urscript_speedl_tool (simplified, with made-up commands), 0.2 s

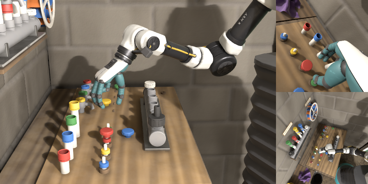R -89 396 1030, 1 100 0, -88 1 -47, 43, tips 15 18 124, 24 76 125, 6 76 125, -10 40 66, -21 39 60. Base. Camera 552, 0 33 94, 100 0 0

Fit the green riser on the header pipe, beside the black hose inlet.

speedl(in_tool([-0.063, 0.209, 0.002, -0.01, 0.01, 0.22]), a=5)
rq_move(133)
set_thumb([0.000, 0.000, 0.000])
set_index([0.000, 0.000, 0.000])
set_middle([0.000, 0.000, 0.000])
set_ring([0.000, 0.000, 0.000])
set_little([0.000, 0.000, 0.000])
set_base([0.000, 0.000, 0.00])
